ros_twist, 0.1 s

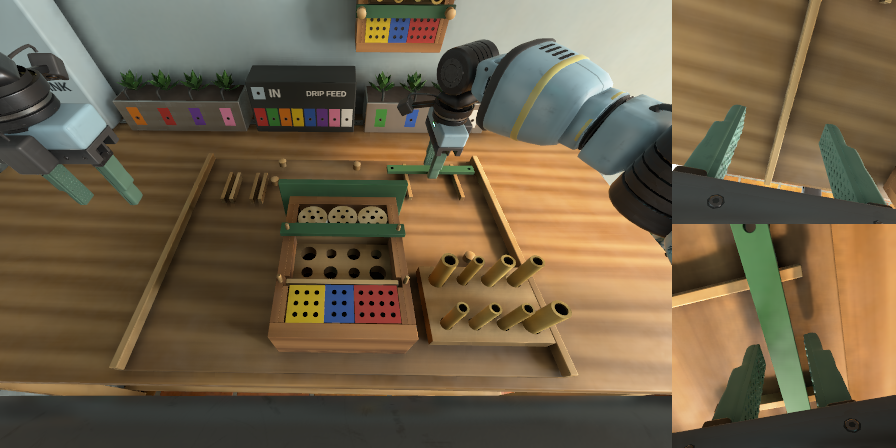R 663 -214 34, 0 0 -100, 100 -1 0, 33. L 455 319 165, 1 -1 -100, -1 -100 1, 61. Base. Head 0 53. Camera 196 0 439, 60 0 -80, 0 -100 0

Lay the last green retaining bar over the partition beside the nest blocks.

right_twist: {linear: {x: 0.000, y: 0.000, z: 0.000}, angular: {x: 0.00, y: 0.00, z: 0.00}}
right_gripper: {position: 0.001}
left_twist: {linear: {x: 0.000, y: 0.000, z: 0.000}, angular: {x: 0.00, y: 0.00, z: 0.00}}
left_gripper: {position: 0.061}
cmd_vel: {linear: {x: 0.000, y: 0.000}, angular: {z: 0.00}}
head: {pan: 0.00, tilt: 0.00}
